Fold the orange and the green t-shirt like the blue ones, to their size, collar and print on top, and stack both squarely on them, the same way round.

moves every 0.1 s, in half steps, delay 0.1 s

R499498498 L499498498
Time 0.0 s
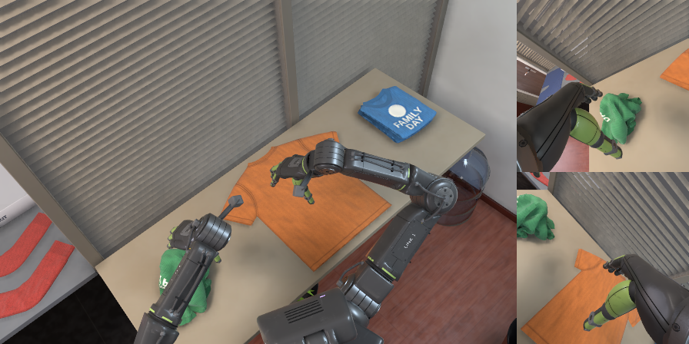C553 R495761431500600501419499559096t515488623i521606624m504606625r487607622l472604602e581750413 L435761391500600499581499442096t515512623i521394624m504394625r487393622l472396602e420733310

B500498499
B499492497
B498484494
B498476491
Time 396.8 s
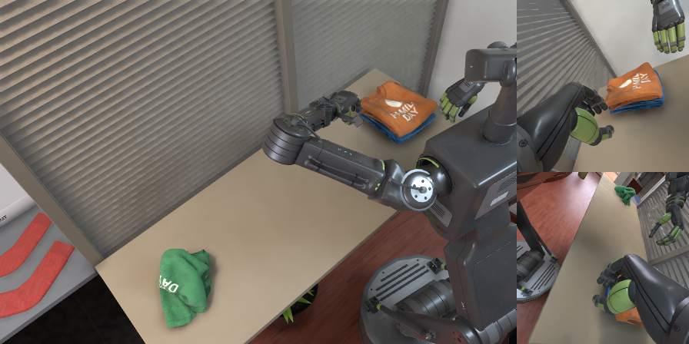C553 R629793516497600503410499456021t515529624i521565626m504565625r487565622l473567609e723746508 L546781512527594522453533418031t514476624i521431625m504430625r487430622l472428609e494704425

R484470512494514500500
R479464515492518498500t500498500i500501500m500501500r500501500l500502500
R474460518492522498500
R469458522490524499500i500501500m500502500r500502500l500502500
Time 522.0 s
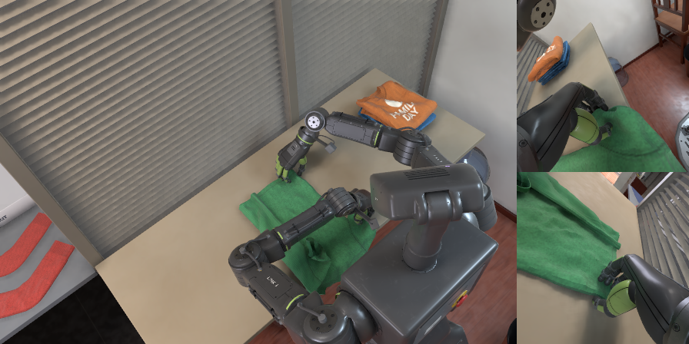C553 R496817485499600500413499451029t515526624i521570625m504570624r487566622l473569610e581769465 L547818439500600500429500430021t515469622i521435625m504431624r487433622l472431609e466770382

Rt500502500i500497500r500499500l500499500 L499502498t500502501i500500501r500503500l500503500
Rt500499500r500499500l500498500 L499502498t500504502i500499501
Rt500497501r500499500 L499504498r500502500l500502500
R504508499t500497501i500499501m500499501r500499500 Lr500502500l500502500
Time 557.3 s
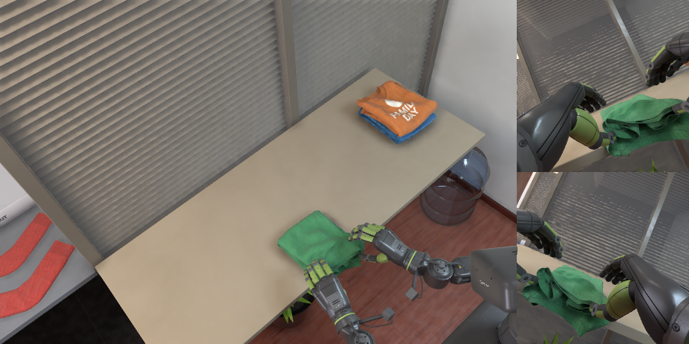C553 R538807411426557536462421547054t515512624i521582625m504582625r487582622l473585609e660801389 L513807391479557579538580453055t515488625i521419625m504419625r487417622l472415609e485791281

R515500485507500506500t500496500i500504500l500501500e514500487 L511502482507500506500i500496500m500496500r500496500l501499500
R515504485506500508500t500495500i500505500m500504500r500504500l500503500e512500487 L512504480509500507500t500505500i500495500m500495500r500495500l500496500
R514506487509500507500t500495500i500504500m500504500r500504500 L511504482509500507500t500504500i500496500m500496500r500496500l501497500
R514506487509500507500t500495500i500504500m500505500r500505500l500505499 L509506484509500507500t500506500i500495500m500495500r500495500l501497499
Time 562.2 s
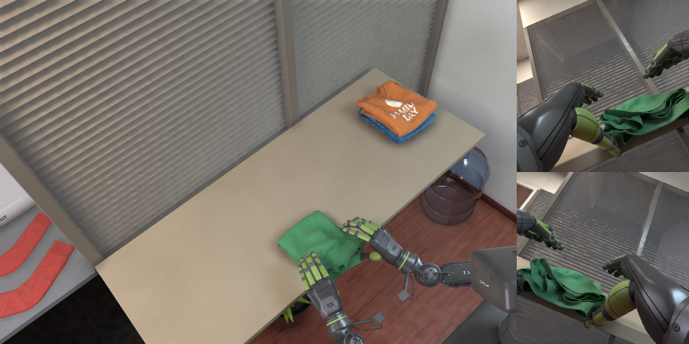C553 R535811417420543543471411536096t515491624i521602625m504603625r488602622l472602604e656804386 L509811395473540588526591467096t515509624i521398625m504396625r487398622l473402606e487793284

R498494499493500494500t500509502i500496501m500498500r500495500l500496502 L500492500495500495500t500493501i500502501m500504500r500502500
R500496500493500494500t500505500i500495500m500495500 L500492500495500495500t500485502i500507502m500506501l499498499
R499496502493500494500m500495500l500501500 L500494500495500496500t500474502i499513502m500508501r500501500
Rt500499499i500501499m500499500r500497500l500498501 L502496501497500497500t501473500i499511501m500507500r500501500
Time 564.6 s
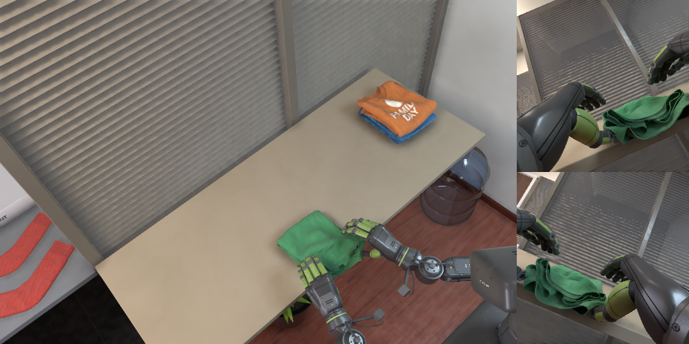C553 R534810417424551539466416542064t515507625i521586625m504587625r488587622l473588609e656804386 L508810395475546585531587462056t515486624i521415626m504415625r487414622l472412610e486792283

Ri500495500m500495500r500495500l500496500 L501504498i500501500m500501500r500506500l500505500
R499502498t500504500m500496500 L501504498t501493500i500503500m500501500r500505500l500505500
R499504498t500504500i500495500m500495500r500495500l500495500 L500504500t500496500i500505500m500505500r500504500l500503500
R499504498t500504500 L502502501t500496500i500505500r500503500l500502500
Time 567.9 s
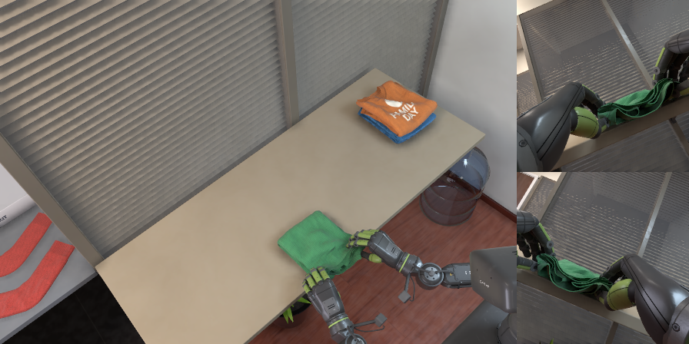C553 R535815415423551539466416542002t517540623i522558626m504557625r488552622l473553609e656805383 L510815394475546585531587462002t516460623i522442626m504444625r487449622l472447610e488794283

Li498517493
hold
R500494500 L500494500
R499490502 L498490501498500499500e493492504
R499484502499500498500 L498484501497500497500e488488505
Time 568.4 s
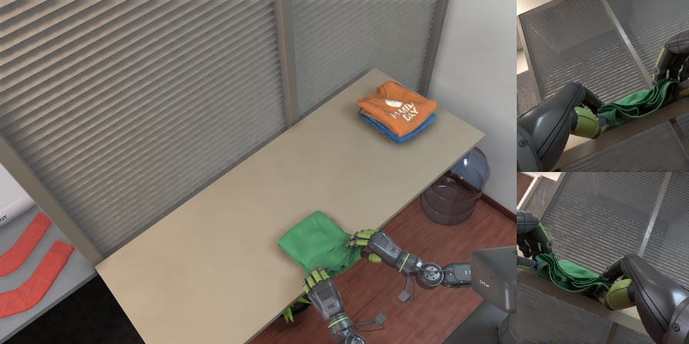C553 R535815415424551539466416542002t517540623i522558626m505557625r488551622l473553609e656805383 L510815395475546585531587462002t515460623i519442625m504444625r487449622l472447610e488794283

R497476503497500497500 L497476503495500495500
R495470505497500497500 L496468505493500494500
R494464507495500496500 L494462507491500493500
R493458509493500494500 L491456510490500491500
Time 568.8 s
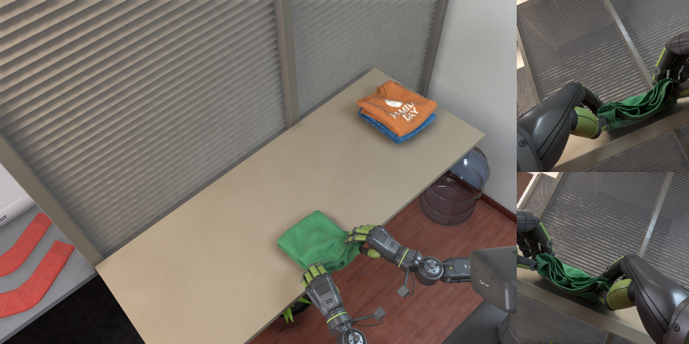C553 R534810417425554538464418544002t517540623i522558626m505557625r488551622l473553609e656804386 L509810396477551583534584458002t515460623i519442625m504445625r487449622l472447610e485791284

R493452510493500494500 L488452511488500490500
R490450514491500493500 L488450513486500490500
R487448515490500491500 L487448515487500488500
R487450517489500488500 L487448517487498488500e476464526
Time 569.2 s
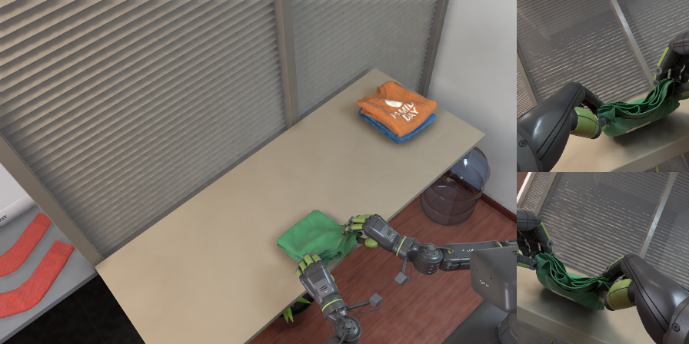C553 R532800419428560534460423550002t517540623i522558626m505557625r488551622l473553609e653801394 L506800398481560578540577450002t515460623i519442625m504445625r487449622l473447610e481787285

R486448519487500488500l500499500 L484448518486498490500
R486448519485500487500 L486446519486500490500
R487448517485498487500e467454557 L486446519487500488500
R489448516487498488500e469454551 L489446516487500488500
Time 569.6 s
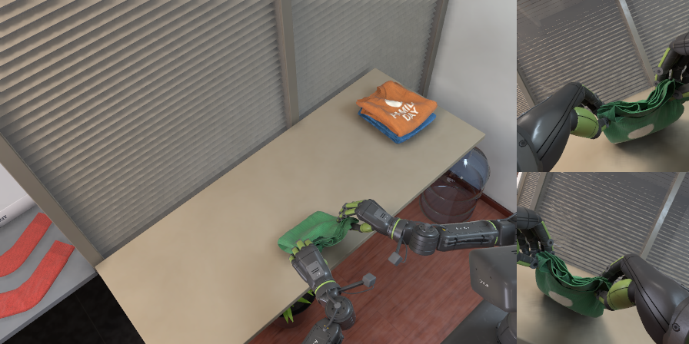C553 R529790424433569528454432557002t517540623i522558626m505557625r488551622l473552609e647793406 L503790403486569571546568443002t515460623i519442625m504445625r487449622l473447610e476779291

R492448512487500488500e469456543 L492446512487500488500
R496448507485500487500i498483493e470460539 L497448510487500488500
R498450506485500487500e472460534 L500450506485500487500
R503450505485500487500e475460530 L503448503485500487500
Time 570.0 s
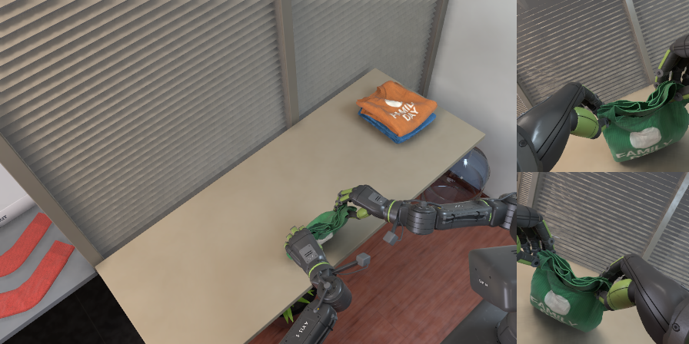C553 R528779426440578520448443564002t517540623i522558626m505557625r488551622l473552609e641784416 L502779405493577563552557436002t515460623i519442625m504445625r487449622l473447610e473770297

R507450504487500488500e477458529 L507450504485500487500
R509452505487500488500e480458526 L509452505485500487500
R512456503486500490500 L512456503487500488500
R512460503486500490500 L512460501489500488500
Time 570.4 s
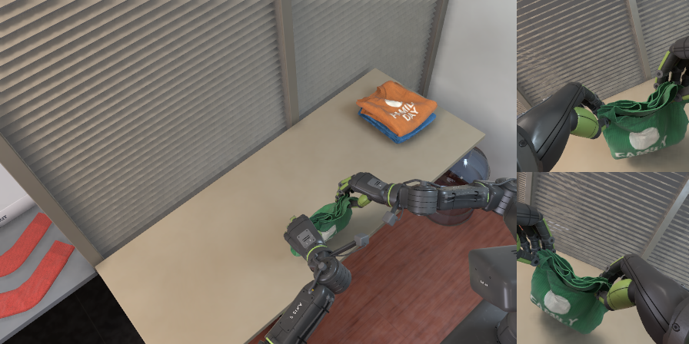C553 R529769427447584511443455569002t517539623i522557625m505557625r488551622l473552609e636775422 L503769406500584554556545430002t515460623i519442625m504445625r487449622l473447610e471761304

R510468501490500491500 L512466501490500491500
R509472498491500493500 L510472501491500493500
R507480498493500494500 L507480498493500496500
R504484499 L505486497497500497500
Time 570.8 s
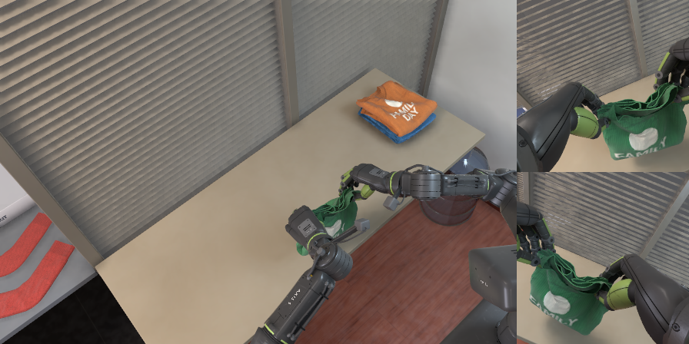C553 R531763427452588504441464572002t517539624i522557625m505557625r488551622l473552609e634769425 L506763407505588547559536427002t515460623i519442625m504445625r487449622l473447610e471756309

R504490499 L503492497
R502494499500500500500
L502496499
hold
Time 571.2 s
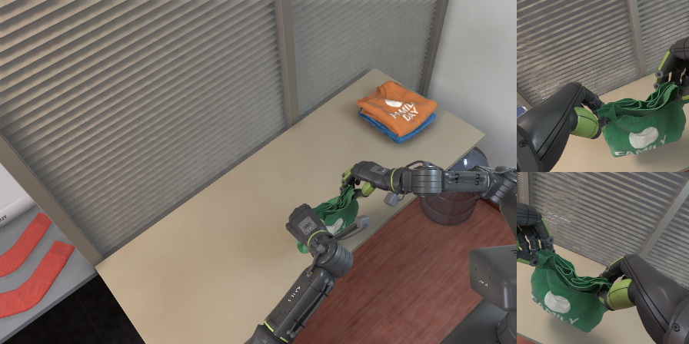C553 R532762427453588503441466573002t517539624i522557625m505557625r488551622l473552609e633768426 L506762406506588547559534427002t515460623i519442625m504445625r487449622l472447610e471755310

hold
hold
hold
R503498497 L503498497
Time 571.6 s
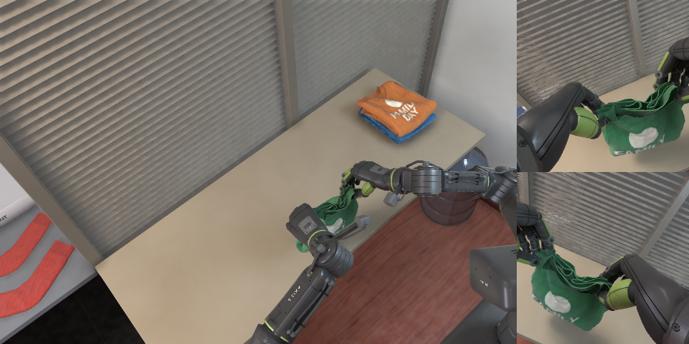C553 R532762427453588503441465573002t517539624i522557625m505557625r488551622l473552609e633768426 L506762407506588547559535427002t515460623i519442625m504445625r487449622l473447610e471755310

R507496496499498498500 L505496495499500498500
R511494497497498497500 L512494495497498497500
R516492496497498497500 L518490495497498497500
R522490496495498495500 L524490495497498497500e503486518
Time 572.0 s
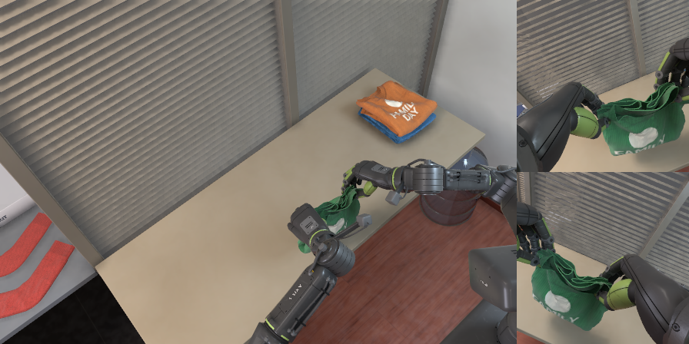C553 R533762427454589502440467573002t517539624i522557625m505557625r488551622l473552609e634767426 L508762406507589545560533427002t515460623i519442625m504445625r487449622l472447610e471754311

R526488497495498495500 L529488494495496495500
R530484496493496494500 L534486491491496493500
R535484495492494491500 L540484491492496491500
R539482495492494491500 L545482490492494491500
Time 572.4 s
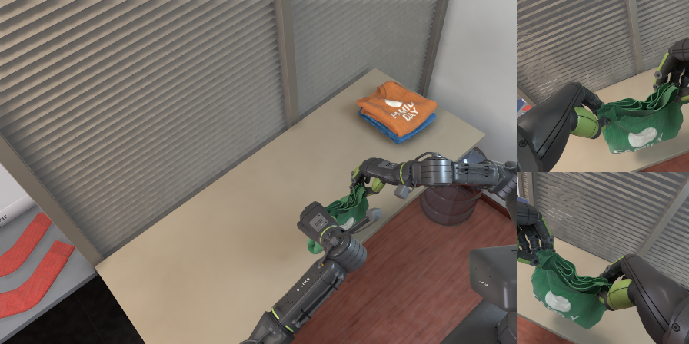C553 R539759426458591497436473572002t517539624i522557625m505557625r488551622l473552609e637764427 L514759405509591541563527427002t515460623i519442625m504445625r487449622l472447610e473751316

R543482494490494491500 L549482489490494491500
R543480494490494491500 L549480489490494491500
R543480496491494489500 L549480489491494489500
R543480494491494489500 L549480489491494489500e521466537
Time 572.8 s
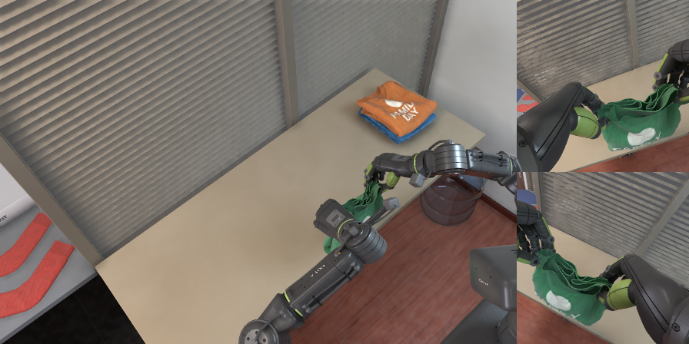C553 R548756425463592489432481571002t517539624i522557625m505557625r488551622l473552609e644760427 L523756403513592536567519429002t515460623i519442625m504445625r487449622l472447610e477748326

R541480493491494489500 L547480488491496489500e515452529
R541480493491494489500e525478499 L548480487490496491500e517448528
R541480493490494491500 L548482487490494491500e521450529
R539480495490494491500 L547480488490494491500e520448524
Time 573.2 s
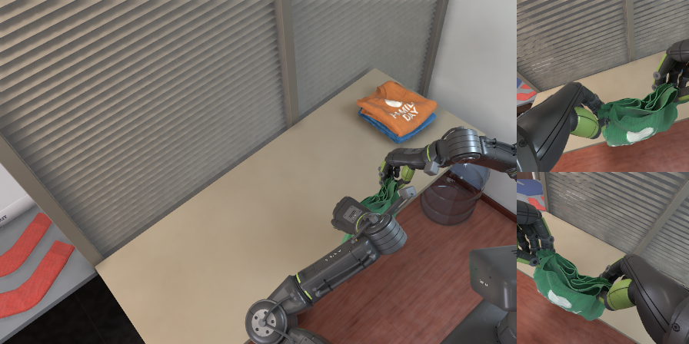C553 R558752424472594480428493569002t517539624i522557625m505556625r488551622l473552609e649756427 L536752400519594530572507431001t515460623i519442625m504445625r487449622l473447610e481739333

R537486496492494491500 L541486489490496491500e518454518
R530486496494496492500 L534484491494496492500e514454510
R525486493494496492500 L529486492496496493500e512458508
R521488493 L523490492495498495500e511466505
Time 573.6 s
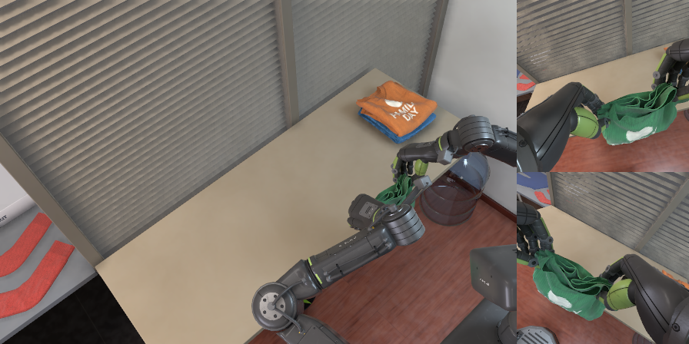C553 R566749423478594474425501566002t517539624i522557625m505556625r488551622l473552609e654752427 L544749398523594525575499433001t515460623i519442625m504445625r487449622l473447610e485728337

R516490496497498497500 L517492492495498496500e509474505
R511494497497498497500 L512494493e506480502
L507494496499500498500e502482499
R501496496 L503496497
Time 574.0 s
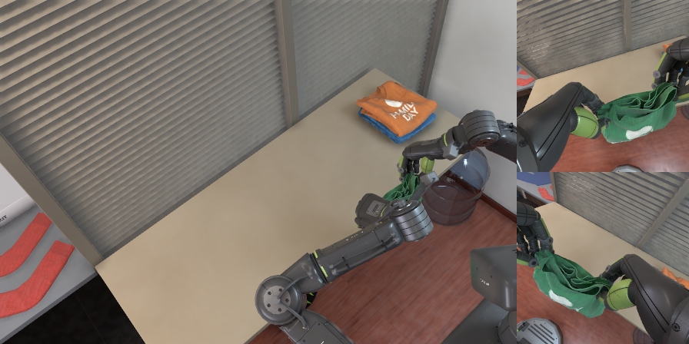C553 R570748423481594471424505565002t517539624i522557625m505556625r488551622l473552609e655751426 L548748398525594523575495435001t515460623i519442625m504445625r487449622l473447610e488722338

hold
R499498496
hold
hold
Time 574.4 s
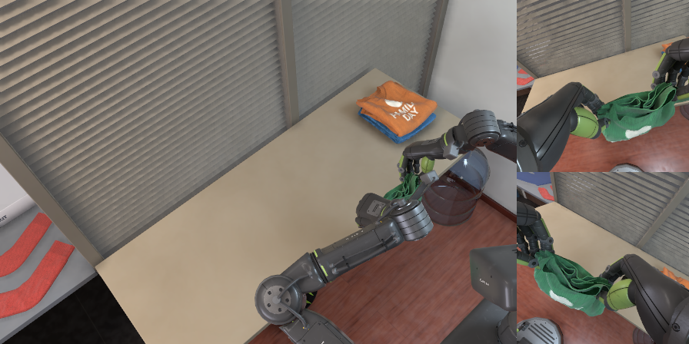C553 R570748423481594471424505565002t517539624i522557625m505556625r488551622l473552609e655751426 L548748398526594522575495435001t515460623i519442625m504445625r487449622l472447610e488721338

hold
hold
R500498494 L500498494
hold
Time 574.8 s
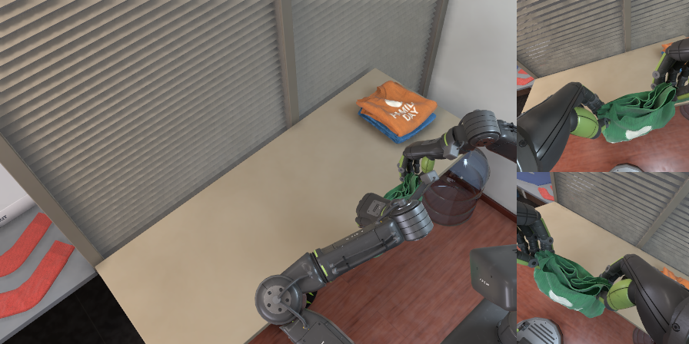C553 R570748423481594471424505565002t517539624i522557625m505556625r488551622l473552609e656751426 L548748398526594522575495435001t515460623i519442625m504445625r487449622l473447610e488721338

hold
hold
B502498500
B509493499
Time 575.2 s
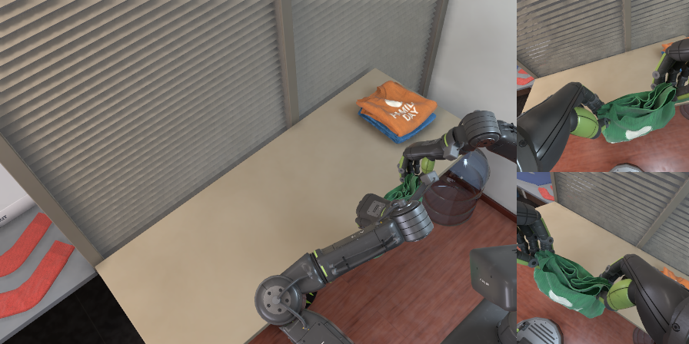C553 R570748422481594471424505565002t517539624i522557625m505556625r488551622l473552609e656751426 L548748397526594522575495435001t515460623i519442625m504445625r487449622l472447610e487721338

R500498500 L500498500 B518485497
B527477496
B536470495
R501502511498500499500 B543465494
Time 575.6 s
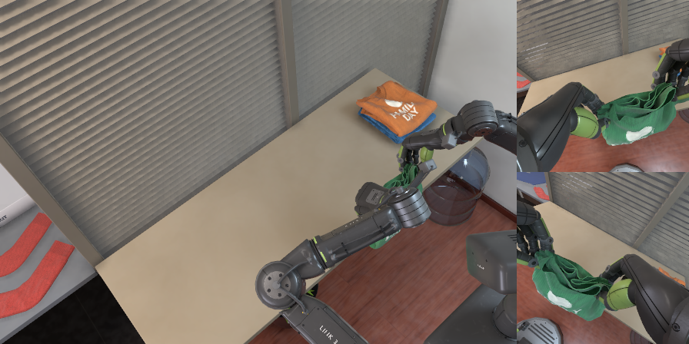C553 R571747433481594472425505566002t517539624i522557625m505556625r488551622l473552609e657751435 L549748408526594523575495434001t515460623i519442625m504445625r487449622l472447610e488721347

B547461493
B549460492
B549459492
B548460493
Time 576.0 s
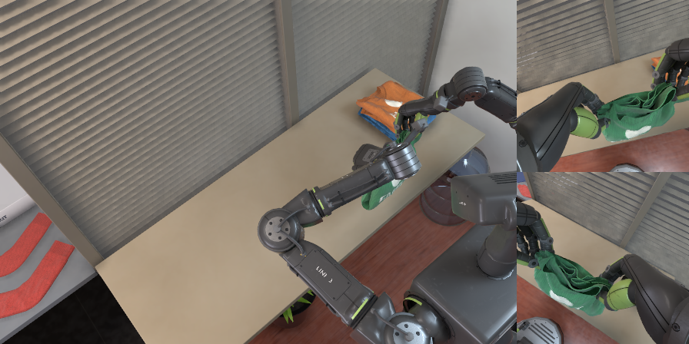C553 R574748462480594471426505567002t517539624i522557625m505556625r488551622l473552609e659751459 L551748437527594521573494432001t515460623i519442625m504445625r487449622l473447610e489721375

B545463494
B540467494
B534472495
B526479496
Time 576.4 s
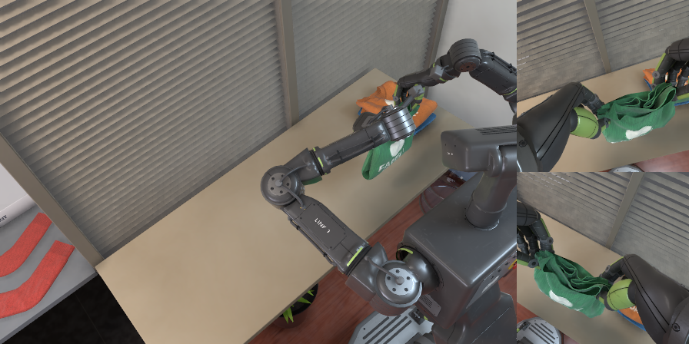C553 R577748487480594471428505569002t517539624i522557625m505556625r488551622l473552609e663751483 L554748463527594521572494431001t515460623i519442625m504445625r487449622l473447610e491721403

B517486497
B507493499
B504494498
B507486494
